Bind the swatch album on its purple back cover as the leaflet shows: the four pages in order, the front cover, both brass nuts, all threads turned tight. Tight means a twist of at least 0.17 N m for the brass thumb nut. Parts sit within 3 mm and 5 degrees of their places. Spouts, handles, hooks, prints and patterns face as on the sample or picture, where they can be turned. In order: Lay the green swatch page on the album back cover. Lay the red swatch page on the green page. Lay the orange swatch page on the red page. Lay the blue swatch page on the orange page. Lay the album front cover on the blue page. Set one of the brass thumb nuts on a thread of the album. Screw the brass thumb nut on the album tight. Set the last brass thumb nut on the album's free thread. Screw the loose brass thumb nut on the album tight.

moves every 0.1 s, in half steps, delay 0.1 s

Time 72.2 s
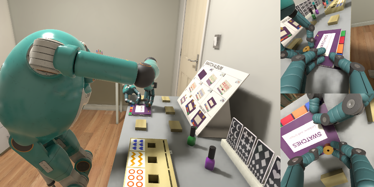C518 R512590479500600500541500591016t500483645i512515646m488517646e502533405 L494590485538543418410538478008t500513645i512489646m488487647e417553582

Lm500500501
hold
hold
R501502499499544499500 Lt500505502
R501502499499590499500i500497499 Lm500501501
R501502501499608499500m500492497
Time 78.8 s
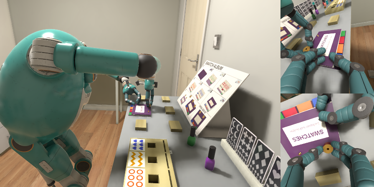C518 R513590479500600500527500596017t500482646i512516646m488517647e503524405 L494590485538543418410537478007t500513645i512489646m488488647e417553582

Ri500496498m500495498
Rt500506498i500495498m500494498
R501500501500524500500i500495499
R501500501500568500500
R501500501499600499500
R501500501500610497500i500496499
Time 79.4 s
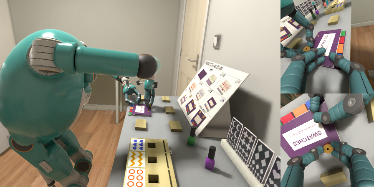C518 R513590479500600500548500588015t500483645i512516646m488516646e503525406 L494590485538543418410537477007t500513645i512489646m488488647e417553582

R500500503500610497500e499514499
R500500503501612499500
R503500503501612499500
R503500503500612497500t500508497i500495498
R503502503499610499500t500509497i500494498m500494498
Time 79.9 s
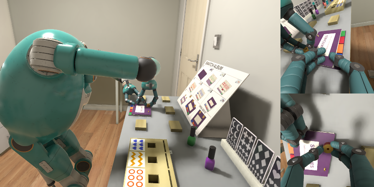C518 R513590479500600500600500503015t500483645i512515646m488515646e503527406 L494590485538543418410537477007t500513645i512489646m488488647e417553582

R503500503500610500500
R503500503500610497500t500509497m500493498
R503500503500612497500 Lm500504498
R504500502500612497500
R504500502500610497500
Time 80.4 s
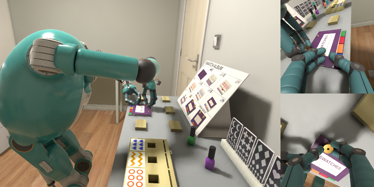C518 R513590480500600500552500415014t500484645i512515646m488516646e502529406 L494590485538543418410537477007t500513645i512489646m488488647e417553582

R504500502499610499500
R506500500500610500500e496518501 Lm500504499
R504502499501610499500 L500516503
R504500499500610497500 L500518503
R504500499499610499500
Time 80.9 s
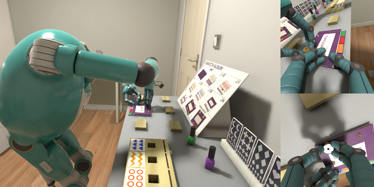C518 R513590480500600500453500412014t500484645i512516646m488516646e501533406 L494590485538543418410537478007t500513645i512489646m488488646e417553582

R504502499499612499500
R503502497500610497500
R501500499500612497500
R501500499499610499500
R500502497500610500500
